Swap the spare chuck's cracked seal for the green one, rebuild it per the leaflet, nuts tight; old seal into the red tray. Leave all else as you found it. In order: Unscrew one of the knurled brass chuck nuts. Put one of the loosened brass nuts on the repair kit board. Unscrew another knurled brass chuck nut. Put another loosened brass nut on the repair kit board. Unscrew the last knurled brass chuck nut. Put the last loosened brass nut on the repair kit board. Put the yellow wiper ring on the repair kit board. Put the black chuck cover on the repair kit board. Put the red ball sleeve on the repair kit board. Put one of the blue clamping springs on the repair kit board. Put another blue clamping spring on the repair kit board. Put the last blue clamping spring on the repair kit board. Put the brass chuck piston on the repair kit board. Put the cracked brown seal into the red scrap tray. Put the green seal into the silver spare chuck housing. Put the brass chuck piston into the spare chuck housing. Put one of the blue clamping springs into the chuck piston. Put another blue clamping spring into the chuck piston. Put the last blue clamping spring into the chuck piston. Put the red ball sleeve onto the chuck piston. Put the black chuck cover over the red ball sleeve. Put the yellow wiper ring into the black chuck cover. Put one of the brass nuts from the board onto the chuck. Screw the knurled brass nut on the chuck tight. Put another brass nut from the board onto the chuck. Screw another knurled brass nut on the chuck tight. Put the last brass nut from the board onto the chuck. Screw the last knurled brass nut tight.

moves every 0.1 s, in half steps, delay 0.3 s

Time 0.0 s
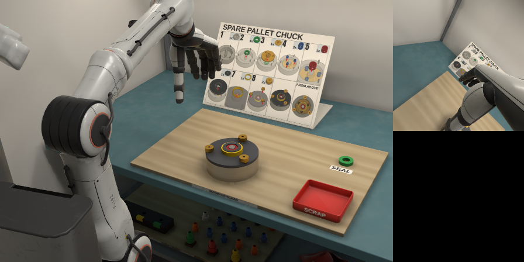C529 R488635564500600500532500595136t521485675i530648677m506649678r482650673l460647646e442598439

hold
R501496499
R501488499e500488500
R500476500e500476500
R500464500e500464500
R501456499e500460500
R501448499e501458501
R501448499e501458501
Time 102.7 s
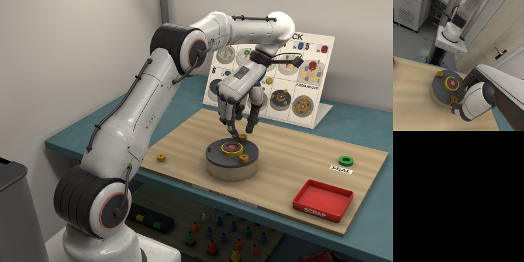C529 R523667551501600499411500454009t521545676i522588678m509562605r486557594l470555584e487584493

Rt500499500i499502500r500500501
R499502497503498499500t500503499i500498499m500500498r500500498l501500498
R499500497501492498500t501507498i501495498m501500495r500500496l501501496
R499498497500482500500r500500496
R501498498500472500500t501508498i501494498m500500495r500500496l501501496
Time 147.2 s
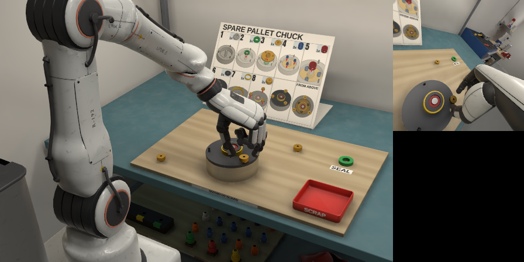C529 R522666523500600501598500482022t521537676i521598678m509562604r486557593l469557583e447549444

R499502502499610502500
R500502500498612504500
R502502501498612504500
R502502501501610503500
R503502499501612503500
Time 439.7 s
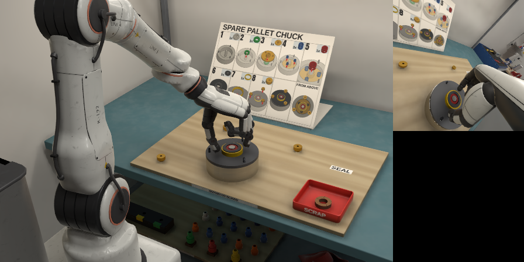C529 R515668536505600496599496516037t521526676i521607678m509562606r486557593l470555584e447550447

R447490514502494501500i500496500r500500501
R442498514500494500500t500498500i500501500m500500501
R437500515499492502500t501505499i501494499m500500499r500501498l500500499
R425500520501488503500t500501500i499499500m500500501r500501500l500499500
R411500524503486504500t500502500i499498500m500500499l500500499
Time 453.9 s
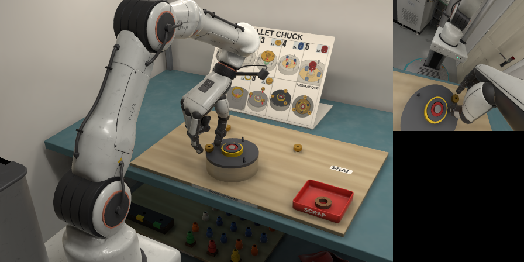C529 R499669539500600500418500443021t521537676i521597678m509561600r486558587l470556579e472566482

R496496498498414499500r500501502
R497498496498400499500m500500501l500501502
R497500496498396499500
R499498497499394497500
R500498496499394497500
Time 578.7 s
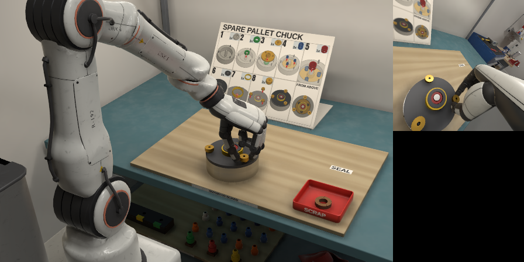C529 R523670523500600501600500497008t521545676i522586678m509563594r486558583l470558575e447549443

R499498502499574502500
R499498502499576502500t502507499m500501499r500502499
R499498502499574502500
R499498502499572502500
R499498502499572502500
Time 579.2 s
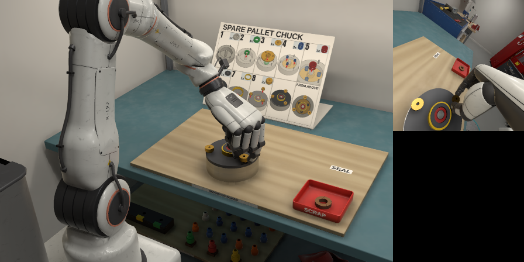C529 R523670524501600501575500434009t521545676i522587678m510564590r486560580l469559572e455553461

R499498502499574502500
R499498502501574503500
R499500502501574503500
R501498503501574503500
R501498503502574501500
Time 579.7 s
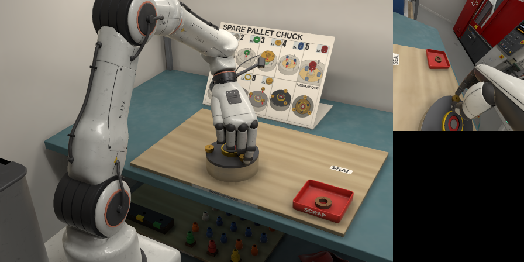C529 R522670524502600500514500401009t521546676i522588678m510565589r486561580l469559572e465561475

R499498502504574502500t501504499
R499498502504572502500
R502498501504574502500
R502498501504574502500
R502498501504572502500
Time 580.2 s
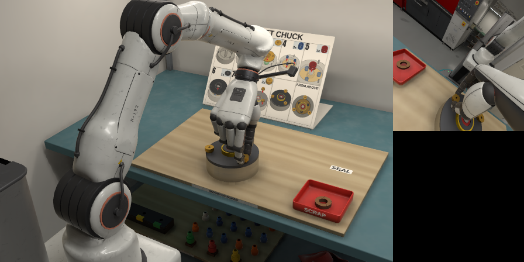C529 R522670524501600499447500415008t522547676i522588678m510565589r486561580l469559572e476567480

R502498501504566502500
R500498500504556500500
R500496500504544500500t499504499
R503496499504528500500i501491498
R503496499504516502500
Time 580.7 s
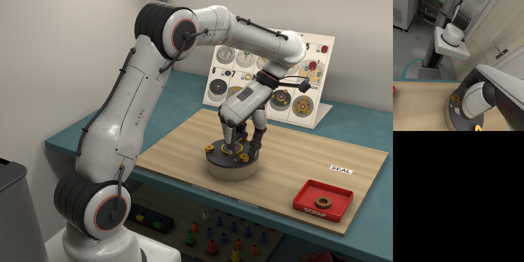C529 R523670525500600498406499467008t523547676i522588678m510565589r486561580l469559572e483568475

hold
hold
R498498499500500500500
hold
hold
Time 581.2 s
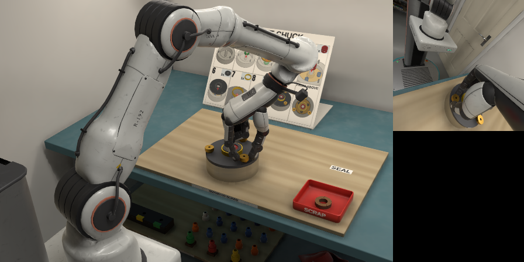C529 R523670524499600500400499492008t523547676i522588678m510564589r486561580l469559572e484566471

Ri501491497
R498498499500500500500
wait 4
R501498498t500503499i501496499
R503496499503498499500t500501500i500499500
Rt500499500i500501500
R500496500503498499500t500498500i500501499r501500500l499500500
R500498500t500497500i500501499
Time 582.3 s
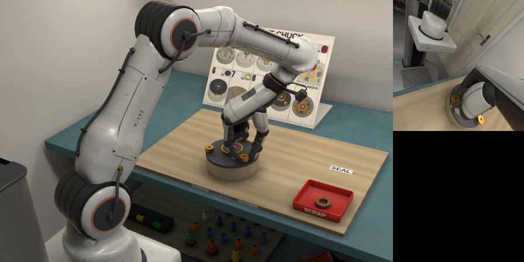C529 R523670524499600499400499493009t522546676i522587678m510564589r486561580l469559572e484566471

Rt500496500i500501500
Rt500493500i500506500m500500503r499498503l502498503
Ri499507500m500498509r499498505l501499503
Rt499495500i499505500m500499506r500495507l501498508
Ri499501500m499498511r500498508l500499504
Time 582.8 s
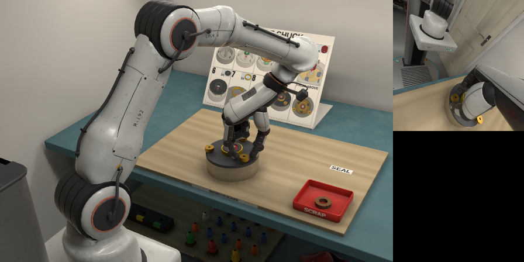C529 R523670525499600501400499491013t522543676i522591678m510564589r487561580l468559572e483566471

R496494498500496500500l502497505
R496486500499484497500m499499507r499501505l501498504
R496482500499466497500m500500503r500500503
R496484498498446499500m500501502r500500503l500500502
R496492498500426500500l500501502
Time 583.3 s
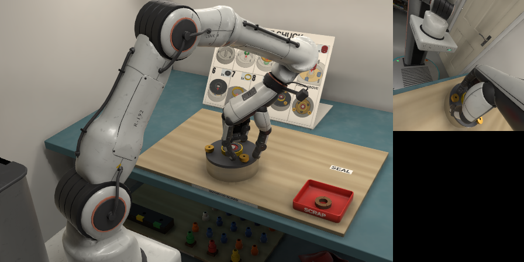C529 R523669525499600500400499490022t521536676i521597678m509561602r486557590l469556580e483566471

R498496499498408499500
R496498498496398498500m500500501
R496500498496398500500
R497500496496396500500
R500498496498394499500
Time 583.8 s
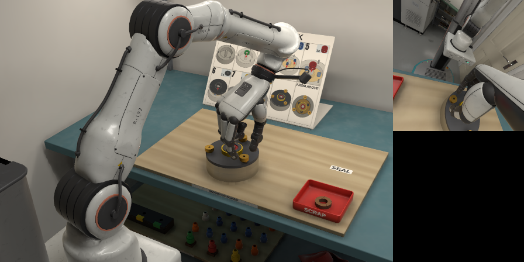C529 R523666525500600502422501437022t521536676i521597678m509562605r486557594l470555584e479567477

R499498497498394499500
R499498497499396497500
R499498497499394497500
R500496496499396497500
R500496496499394497500
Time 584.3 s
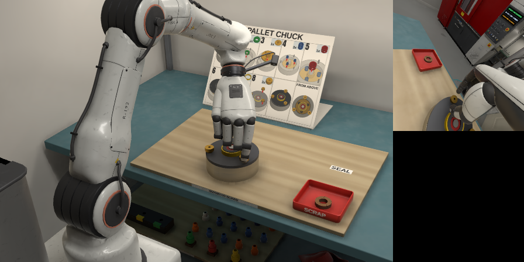C529 R522667524499600501508501400022t521536676i521597678m509561605r486557594l470555584e466561475

R500498496501394498500
R499498497501398498500
R499498497501400498500
R499498497503406499500t500503500i500497500
R500498496503418499500t500509500i500491500
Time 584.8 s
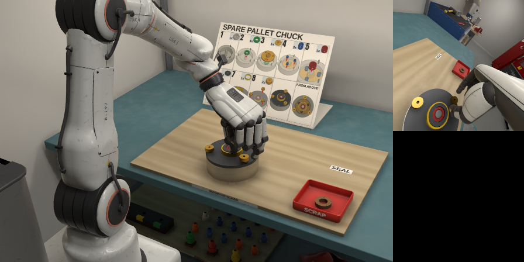C529 R523667524499600500588501452022t521536676i521597678m509561605r486557594l470555584e452551455

R500500496503430499500t500511500i501489500
R501508498503448499500t500503499i500497499m500500499r500500499l501500499
R501516498503466499500t500498500i500499500m500501500r499500500l501500500
R501514498503486499500t500502500i500498500
R501508498t500502500i500498500
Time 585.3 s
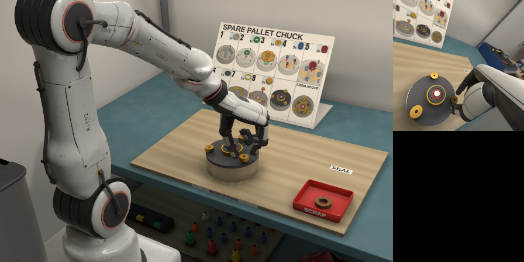C529 R523667523499600499595501531011t521544676i522590678m509561605r486557594l470555584e443549437

R501502498503500499500t501506499i501494499m500500496r500501497l500501497
R501500498503502499500t501507498i501493498r500500496l501500496
R500500500500510500500t501508498i501493498m500500495r500500496l501501496
R498500499500520500500t501508498m500500495r500500496l501501496
R498498499500532500500r500501496
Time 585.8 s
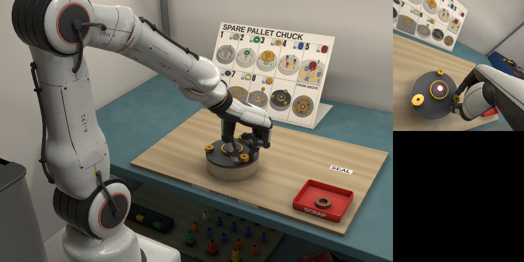C529 R523670524500600500589500546009t521544676i522587678m509562604r485557593l470556584e442549436

R498498499500544500500m500500496r500501496l500501497
R500500500500556500500m500500496r500501496l500501497
R500500500498566499500
R497500501498574499500m500500496r500501496l500501497
R497498501497574501500m500500496r500501496l500501497
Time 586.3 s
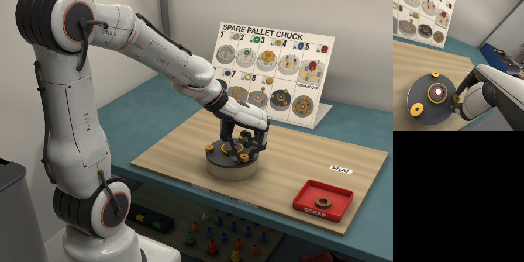C529 R523670523500600501597500524008t521545676i522587678m509563597r486558586l470557578e444549438

R499498502499574502500
R499500502499574502500m500501497r500502498
R499500502499574502500
R499498502499574502500
R499498502499574502500
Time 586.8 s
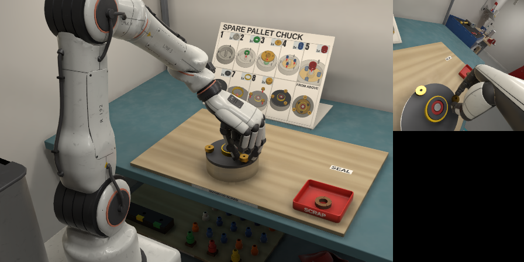C529 R523670523501600501591500458008t520545676i522587678m510563591r486559581l469559573e451551453

R499500502498574504500
R499500502498574504500
R499498502499574502500
R499498502502574501500
R499500502501572503500
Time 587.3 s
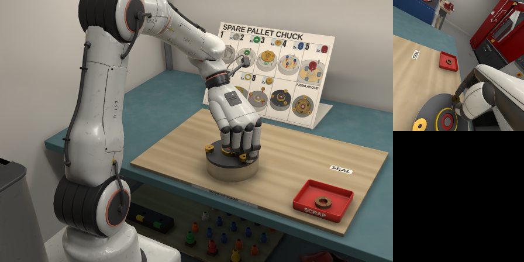C529 R522670524501600500542500409008t520546676i522587678m510564589r486560580l469559573e461557470

R499498502501574503500t503506499i501491498r499501499
R499498502502574501500
R500498500504574502500
R502500501504574502500
R502500501504574502500
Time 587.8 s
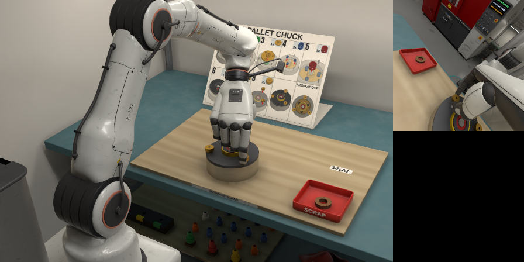C529 R522670524501600499475499403008t521547676i522588678m510564589r486561580l469559573e472565479

R502498501504574502500
R500498500504572502500
R501498498504570502500
R501498498504556500500
R501498498504544500500
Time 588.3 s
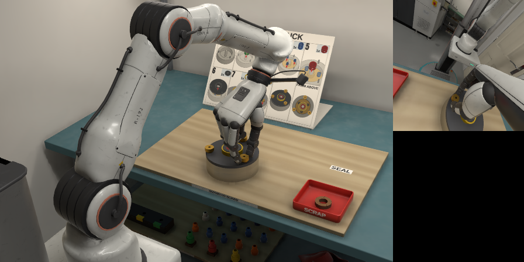C529 R522670525501600499418500442008t522546676i522588678m510564589r485561579l469559573e481568478

R501498498504530502500
R502496496504518502500
hold
R501498498503502499500
hold
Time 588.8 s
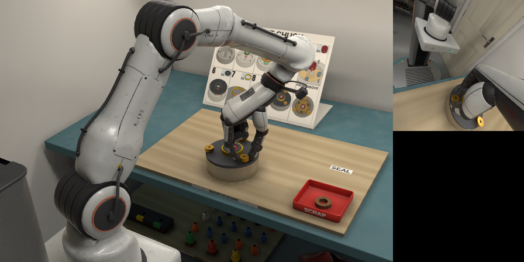C529 R523670525499600499401499488008t522546676i522587678m510564589r485561579l469559573e483567472

hold
Rt500504499i500495498
Rt500501500i500499500
Rt500499500i500501500
Rt500498500i500501500
Rt500497500i500501500
Rt500497500i500502500
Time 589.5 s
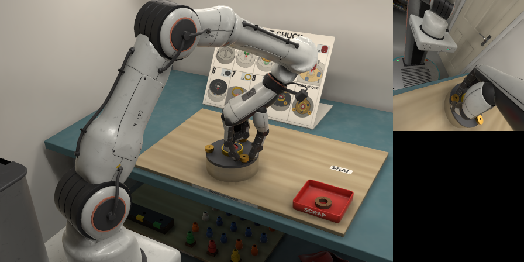C529 R523670525499600500400499491009t522546676i522589678m510564589r485561579l469559573e483566471

Rt500493500i500507500m500500503r500499502l500499502
Rm500496506r501495505l500500504
Rt500495500m499500508r500497508l501497507
Rm499500509r500499505l501499504
R496494498500498500500m500500504r500500503l502497505
R496486500498488499500m500500503r500500503l501498504
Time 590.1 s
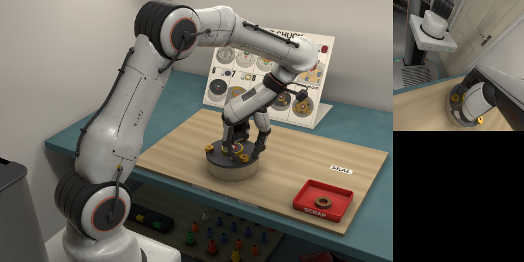C529 R523670525499600500400499491019t522538676i522596678m510561593r486557583l468559576e483566471

R496480500499470497500i499499500m500500503l501498504
R496484500501450498500r500500503
R496492498500430500500m500500503r500500503l500501502
R498498499497412501500m500500503r500500503
R498498499497400501500m500500503r500500503
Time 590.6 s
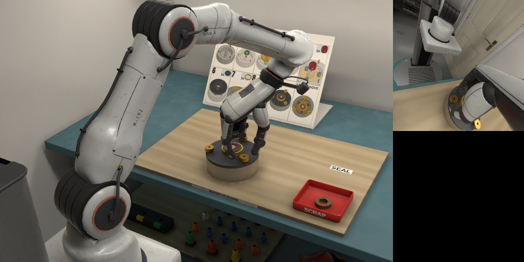C529 R523667525501600501403501475021t522537676i522598678m509562601r486557590l470555583e482566472

R496498498496396498500
R497498496496396498500
R499498497496396498500
R499498497498396499500
R499498497498394499500
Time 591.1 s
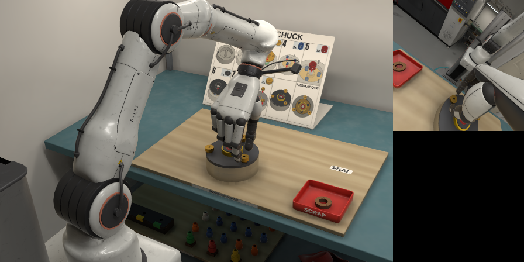C529 R522667524500600501457501410021t522537676i521597678m509562605r486557594l470556585e475566478

R500498496499396497500
R500498496499396497500
R500496496499398497500
R501496498501396498500
R499496497501394498500
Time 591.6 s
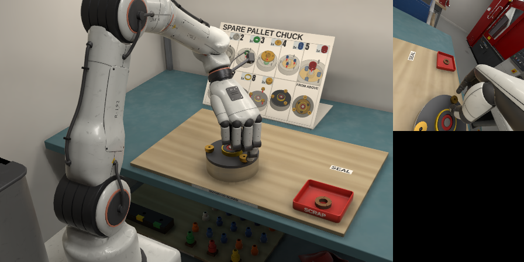C529 R522667524499600500551501414021t522537676i521597678m509562605r486557594l470556585e460557469

R500498496501400498500
R499498497503406499500t500502500i500495499
R499498497503416499500t500507500i500493499
R499498497503426499500t500510501i500494500
R501508498504446500500t500505500i500496500
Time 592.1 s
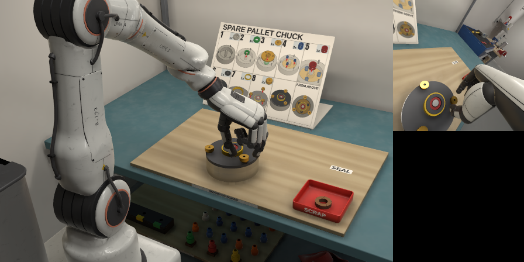C529 R523667524499600499600500493021t522537676i521597678m509562605r486557594l470556585e448549446

R503516499504464500500t500503500i501496500
R501514498503482499500i500499500
R501508498t500505499i500496499m500500499r500500498l501500499
Rt500509498i500494498m500500495r500500496l501500496
Ri501493498r500500496
